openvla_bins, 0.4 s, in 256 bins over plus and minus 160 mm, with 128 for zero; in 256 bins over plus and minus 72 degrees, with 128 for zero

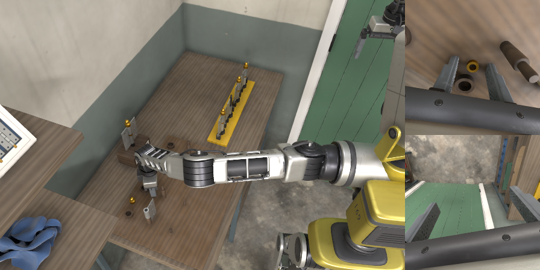R 550 -252 1015, 0 65 76, -99 -8 7, 110. L -188 201 1223, 0 65 76, 14 75 -64, 44. Base. Camera 1082, 0 -65 -76

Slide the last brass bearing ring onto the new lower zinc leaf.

128 128 128 128 128 128 255 128 128 128 128 128 128 23 128 128 128
